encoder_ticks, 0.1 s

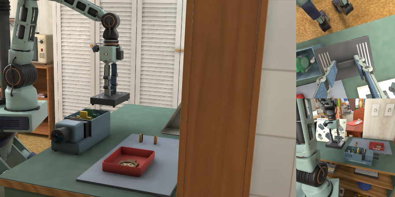R joints 19 5 9 111 -1 64 12, 419 -68 164, 0 0 -100, 35 94 0, 49. Torso joints 232. Camera 514 -1510 436, 4 98 -21, 100 -4 3
2259,2100,2152,3308,2038,2781,2180,49,232

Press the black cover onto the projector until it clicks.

2295,2072,2122,3287,2044,2832,2113,39,232
